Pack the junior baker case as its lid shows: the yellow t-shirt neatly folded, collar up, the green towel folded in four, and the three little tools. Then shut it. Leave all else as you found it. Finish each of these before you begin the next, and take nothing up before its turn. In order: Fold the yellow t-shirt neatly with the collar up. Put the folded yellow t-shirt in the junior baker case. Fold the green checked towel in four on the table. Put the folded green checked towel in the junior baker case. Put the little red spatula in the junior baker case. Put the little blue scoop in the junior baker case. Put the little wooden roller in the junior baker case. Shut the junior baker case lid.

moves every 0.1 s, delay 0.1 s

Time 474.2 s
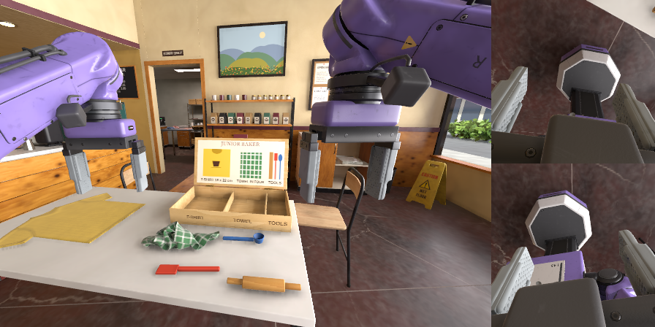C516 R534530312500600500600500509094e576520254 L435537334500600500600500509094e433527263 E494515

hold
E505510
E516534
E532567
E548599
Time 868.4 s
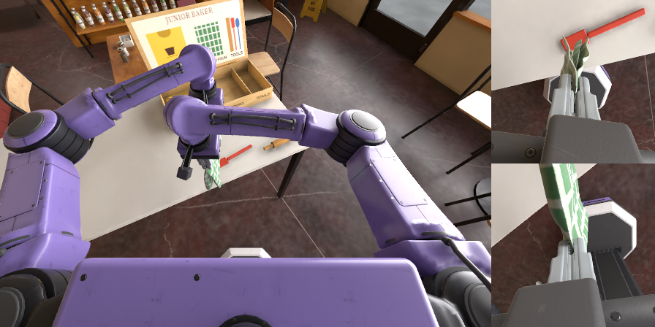C561 R470623318500600507600500499004e553577309 L470623357499600500600501499006e405572304 E500560

hold
L500500500500499500500
L501499499
hold
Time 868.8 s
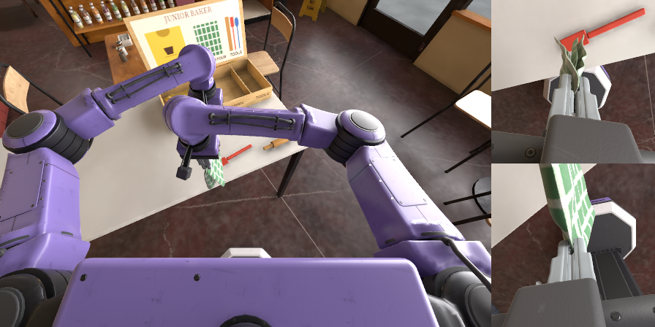C561 R470623318500600507600500499004e553577308 L470623357500600500600500499006e406571303 E500560

hold
hold
hold
hold
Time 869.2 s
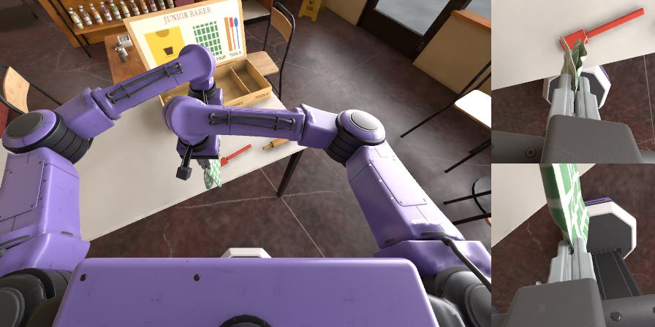C561 R470623318500600507600500499004e553577308 L470623357500600500600500499006e406571303 E500560

L500499499
hold
L500500500
hold
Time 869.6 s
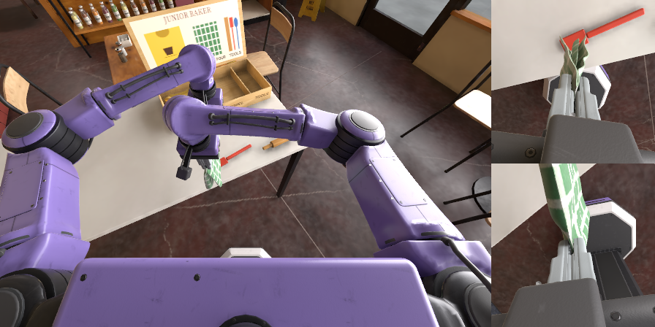C561 R470623318500600507600500499004e553577308 L470623357500600500600500499006e406571303 E500560

hold
B502500500
B509500500
B518500500
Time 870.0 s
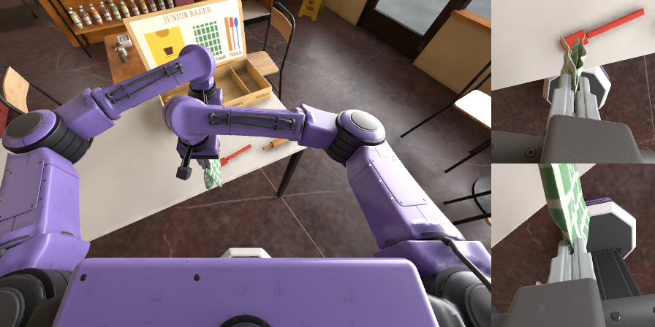C561 R470623318500600507600500499004e553577310 L470623357499600500600501500006e405571304 E500560

B527500498
B536500496
B544499495
B551499496
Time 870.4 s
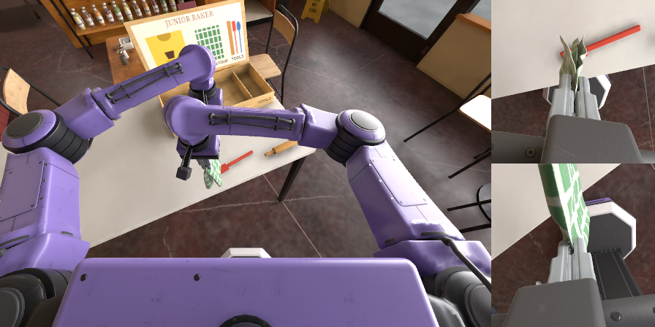C561 R470623318500600507600500499004e553577311 L470623357500600500600500499006e406572306 E500560

B557499498
B562499500
B566499500
B569499501
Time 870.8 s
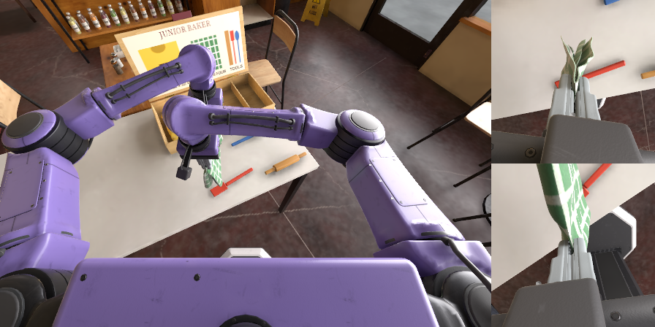C561 R470623318500600507600500499004e553577312 L470623357500600500600500499006e406571307 E500560

B571499502
B572500503
B571500504
B568500503
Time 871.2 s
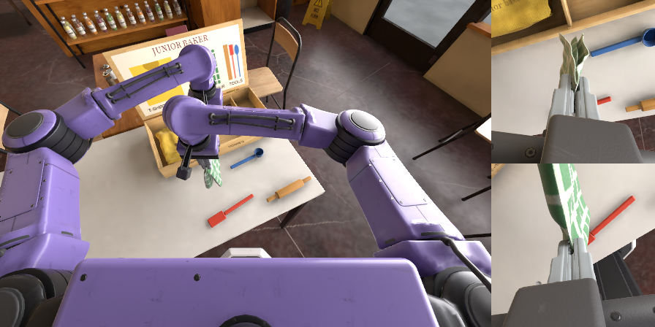C561 R470623318500600507600500499004e553577312 L470623357499600500600501499006e405571307 E500560

B565500502
B561500502
B556500501
B549500501
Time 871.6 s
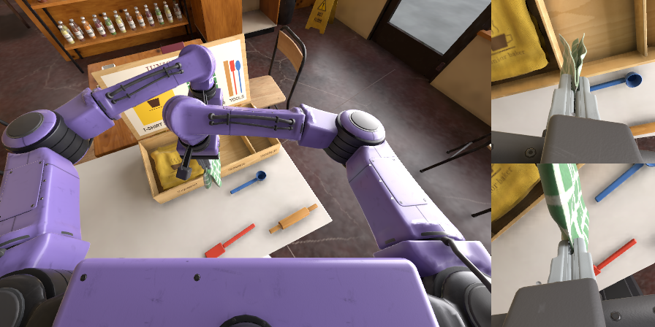C561 R470623318500600507600500499004e553577311 L470623357500600500600500499006e406571306 E500560

B542500501
B534500501
B525500501
B516500501
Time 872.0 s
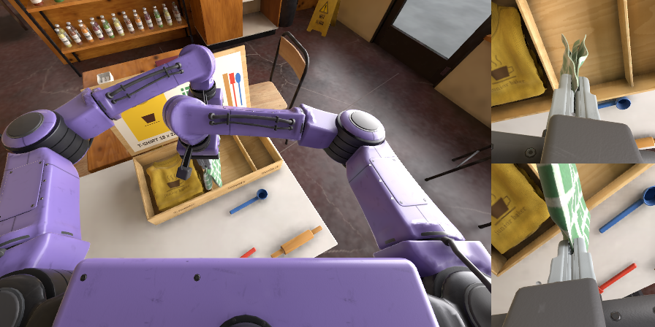C561 R470623318500600507600500499004e553577309 L470623357500600500600500499006e406571303 E500560

hold
hold
hold
hold
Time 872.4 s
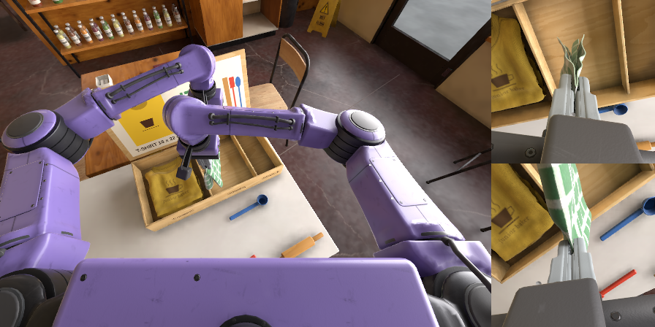C561 R470623318500600507600500499004e553577308 L470623357500600500600500499006e406571303 E500560

hold
hold
hold
hold
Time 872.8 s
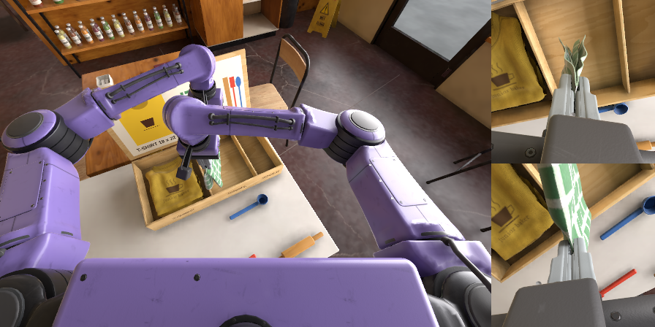C561 R470623318500600507600500499004e553577308 L470623357499600500600501499006e406571303 E500560

hold
hold
hold
hold
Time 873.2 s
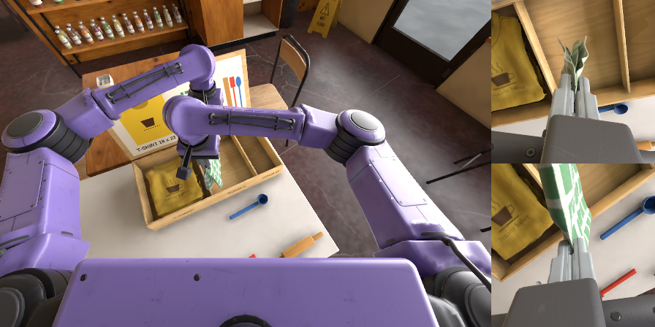C561 R470623318500600507600500499004e553577308 L470623357500600500600500499006e406571303 E500560

hold
hold
hold
hold
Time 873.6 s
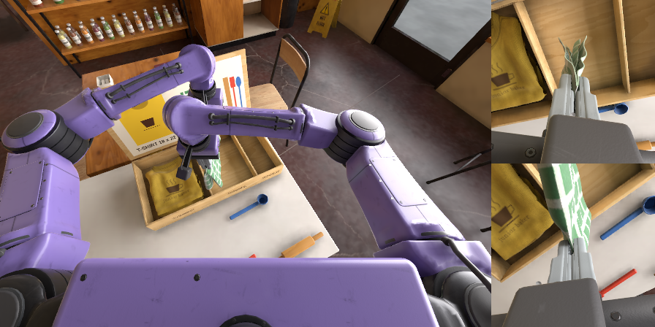C561 R470623318500600507600500499004e553577308 L470623357500600500600500499006e406571303 E500560

hold
hold
hold
hold
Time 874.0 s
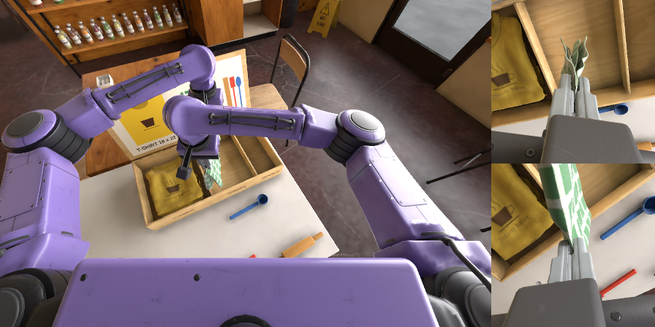C561 R470623318500600507600500499004e553577308 L470623357500600500600500499006e406571303 E500560

hold
hold
hold
hold
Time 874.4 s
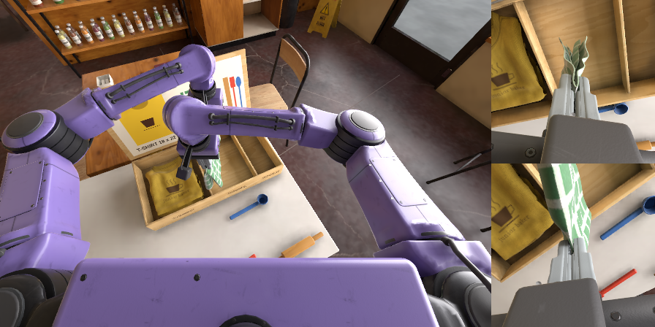C561 R470623318500600507600500499004e553577308 L470623357500600500600500499006e406571303 E500560

hold
hold
hold
hold
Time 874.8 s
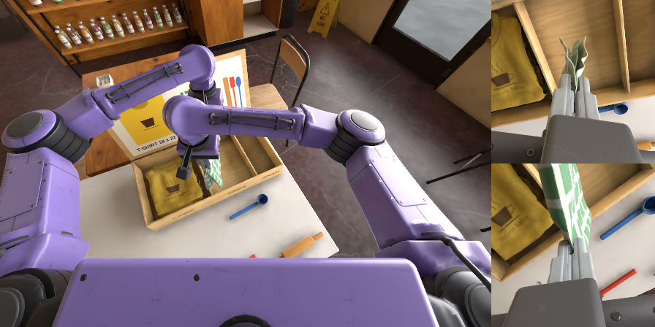C561 R470623318500600507600500499004e553577308 L470623357500600500600500499006e406571303 E500560

hold
hold
hold
hold
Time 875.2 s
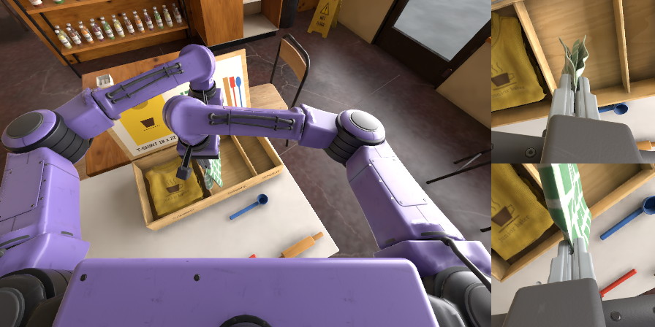C561 R470623318500600507600500499004e553577308 L470623357500600500600500499006e406571303 E500560

hold
hold
hold
hold
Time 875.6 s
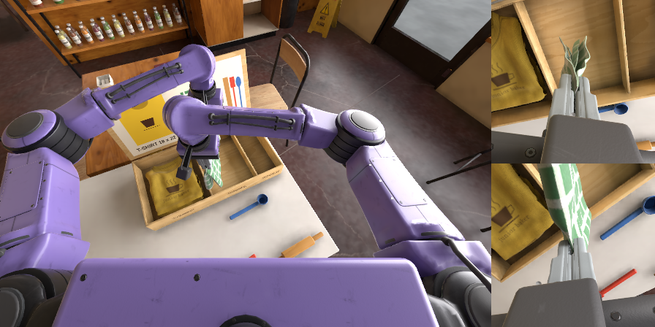C561 R470623318500600507600500499004e553577308 L470623357500600500600500499006e406571303 E500560

hold
hold
hold
hold
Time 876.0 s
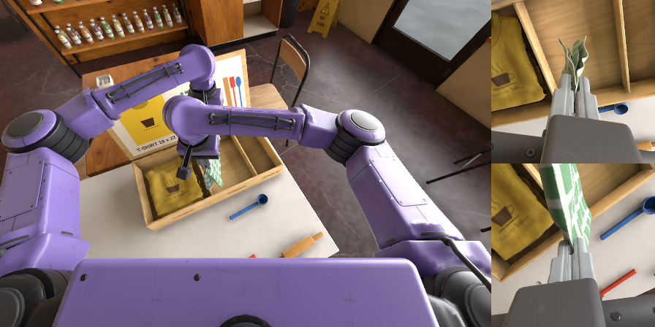C561 R470623318500600507600500499004e553577308 L470623357499600500600501499006e406571303 E500560

hold
hold
hold
hold
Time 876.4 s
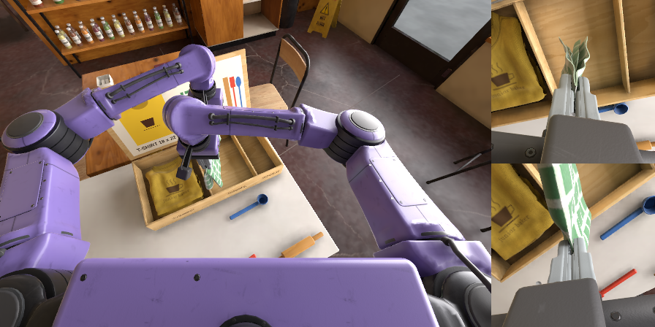C561 R470623318500600507600500499004e553577308 L470623357500600500600500499006e406571303 E500560

hold
hold
hold
hold
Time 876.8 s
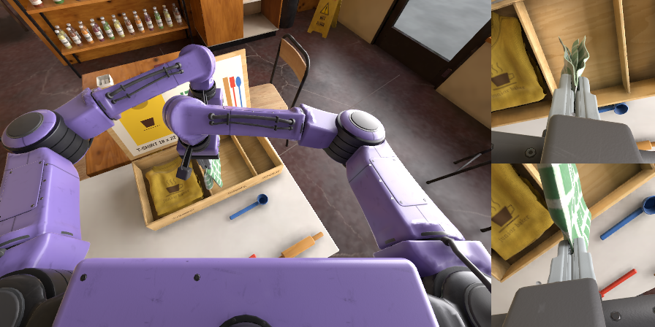C561 R470623318500600507600500499004e553577308 L470623357500600500600500499006e406571303 E500560

hold
hold
hold
hold
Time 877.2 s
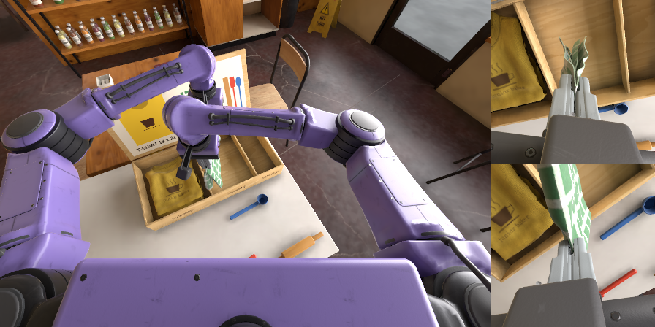C561 R470623318500600507600500499004e553577308 L470623357500600500600500499006e406571303 E500560

hold
hold
hold
hold
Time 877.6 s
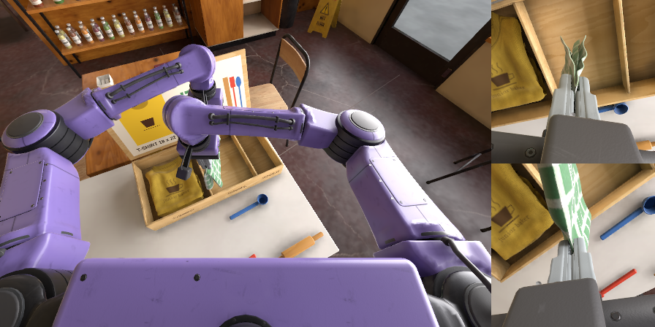C561 R470623318500600507600500499004e553577308 L470623357500600500600500499006e406571303 E500560

hold
hold
hold
hold
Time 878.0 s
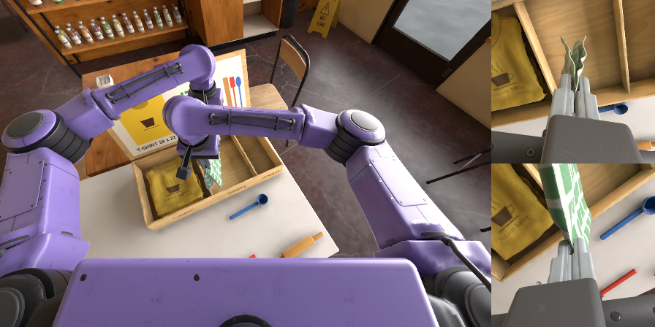C561 R470623318500600507600500499004e553577308 L470623357500600500600500499006e406571303 E500560

hold
hold
hold
hold
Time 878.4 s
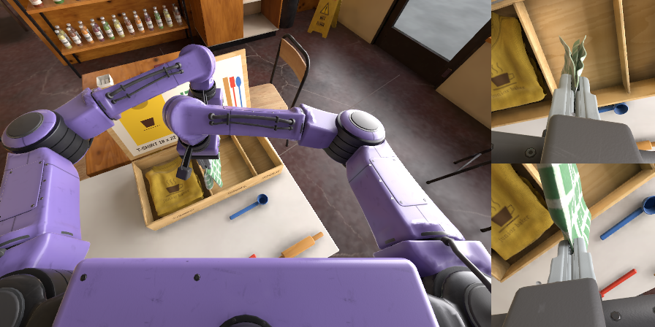C561 R470623318500600507600500499004e553577308 L470623357500600500600500499006e406571303 E500560

hold
hold
hold
hold
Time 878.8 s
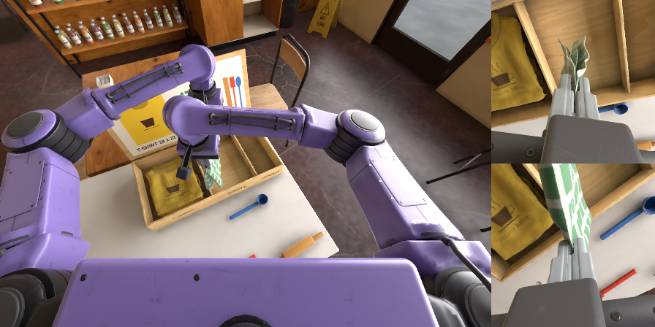C561 R470623318500600507600500499004e553577308 L470623357500600500600500499006e406571303 E500560

hold
hold
hold
hold
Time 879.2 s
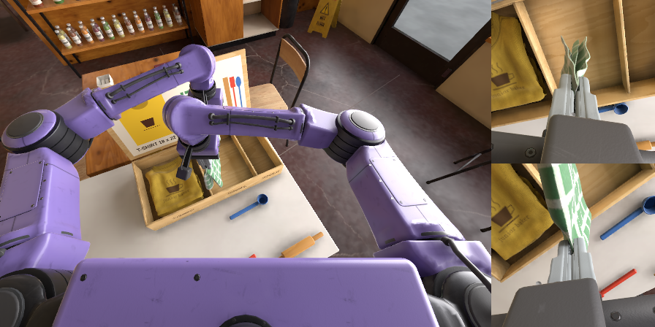C561 R470623318500600507600500499004e553577308 L470623357500600500600500499006e406571303 E500560

hold
hold
hold
hold
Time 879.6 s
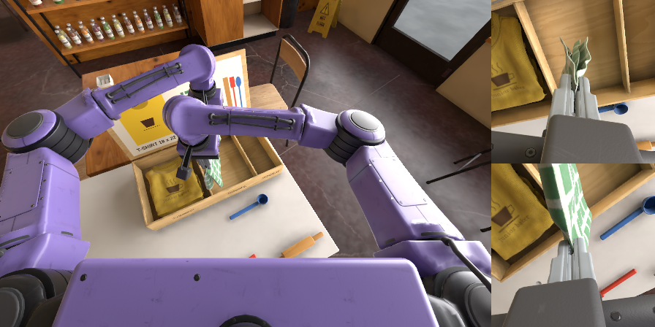C561 R470623318500600507600500499004e553577308 L470623357500600500600500499006e406571303 E500560

hold
hold
hold
hold
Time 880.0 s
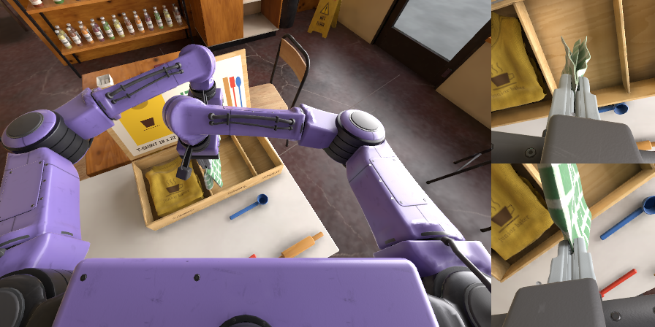C561 R470623318500600507600500499004e553577308 L470623357500600500600500499006e406571303 E500560

hold
hold
hold
hold
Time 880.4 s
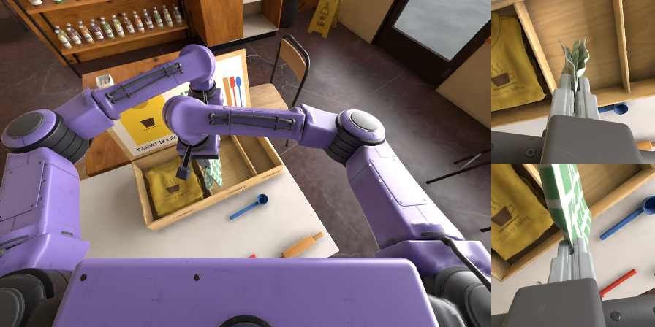C561 R470623318500600507600500499004e553577308 L470623357500600500600500499006e406571303 E500560

R501500500
R506500504500498500500 L501500503500498500500
R512500508500496500500 L503500506500496500500
R520500514500493500500 L506500511500493500500
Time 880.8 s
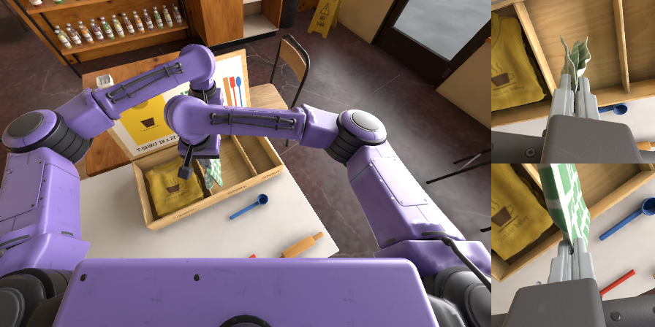C561 R472623319500600507600500501004e555578309 L470623358500600500600500501006e407571304 E500560

R526501518500491500500e522507500 L508501514500491500500
R530501521500490500500e525510499 L510501517500489500500
R532502522500489500500e529513497 L512502518501489500500
R533502521500488500500e529512496 L514502518501488500500
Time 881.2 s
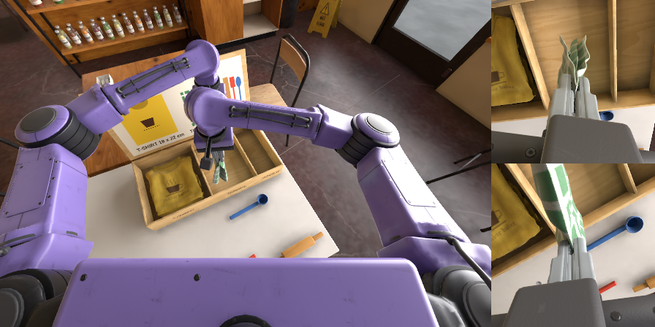C561 R481623326499600507599500513004e564581308 L473623363500600499599500514006e413571306 E500560

R533503521500488499500e527511495 L516503518501488500500
R533504520500488499500 L518503517500488500500
R532504519500488499500 L519504516500488500500
R531505518500488500500 L520505515501488500500
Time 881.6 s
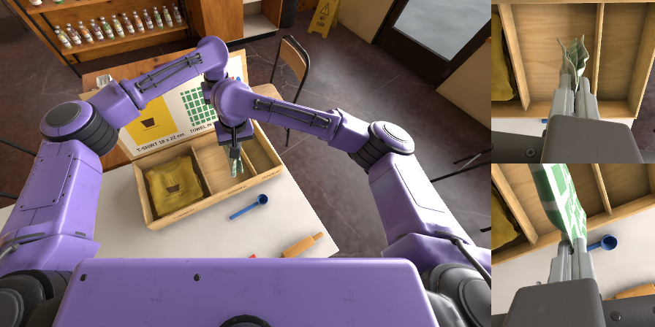C561 R493625333498600507596500528004e573585306 L480625370500600499596501528006e423570309 E500560

R531505517500488500500e522512492 L521506515501488500500
R531506516500488500500e521513491 L522506514501489500500
R531508515500490499500e522512490 L524507513500490500500
R532513515500494499500e520512490 L527513513
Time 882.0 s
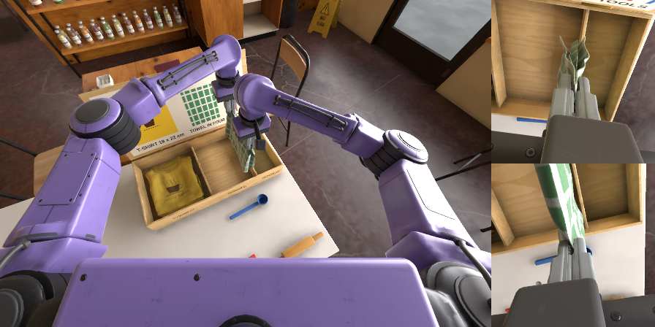C561 R504627339497600506591500542004e581589303 L487627375500600499591501542006e435571310 E500560

R530519513 L528519513501497500500
R521523510500499500500 L521524510
R511526505 L512525506
R503525501e502516493 L503524502
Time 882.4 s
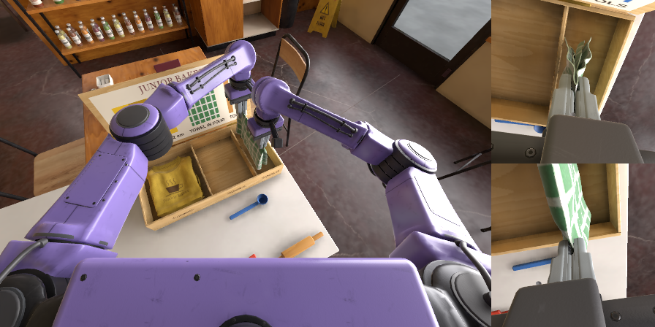C561 R512635343497600506590500544004e586593300 L495635378499600499590501544006e449574308 E500560

R499521499 L499521500
R498513499 L498513500
hold
L500501500
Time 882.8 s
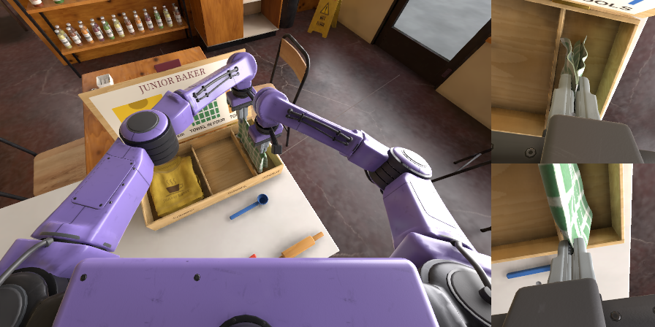C561 R513640343497600506590500544004e586597298 L495640378500600500590500544006e450577308 E500560

R500500499
hold
hold
hold
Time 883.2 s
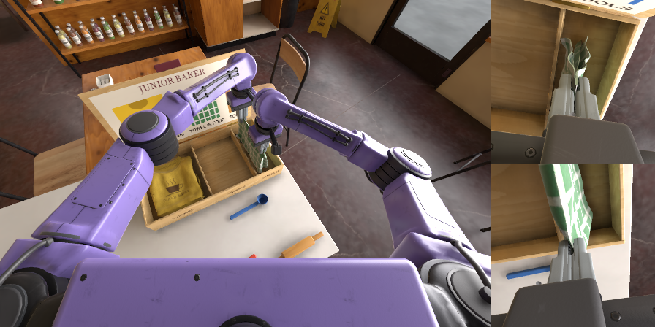C561 R513640343497600506590500544004e586597298 L495640378499600500590501544006e450577308 E500560

hold
hold
hold
hold
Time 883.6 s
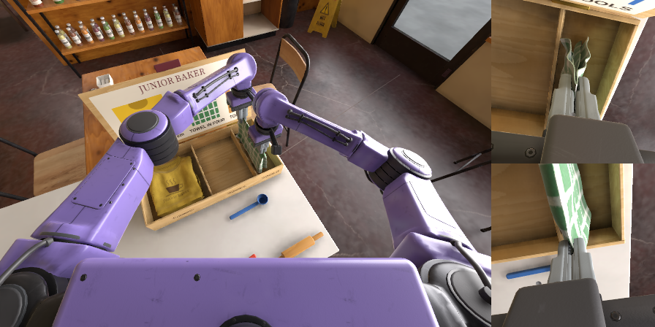C561 R513640343497600506590500544004e586597298 L495640378500600500590500544006e450577308 E500560

hold
hold
hold
hold
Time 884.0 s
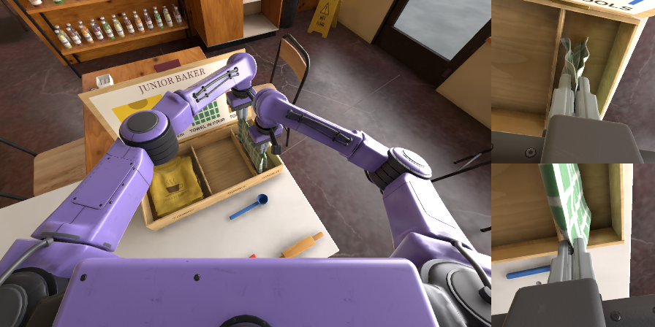C561 R513640343497600506590500544004e586597298 L495640378500600500590500544006e450577308 E500560

hold
hold
hold
hold
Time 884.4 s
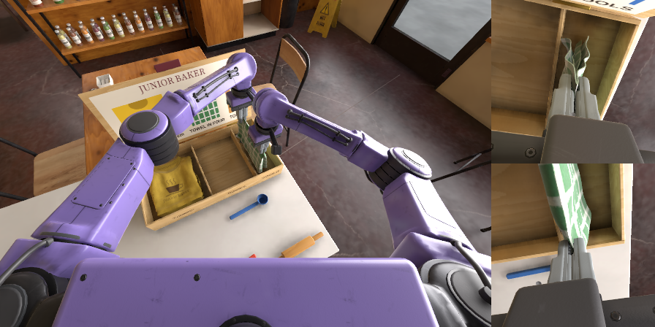C561 R513640343497600506590500544004e586597298 L495640378500600500590500544006e450577308 E500560

hold
hold
hold
hold
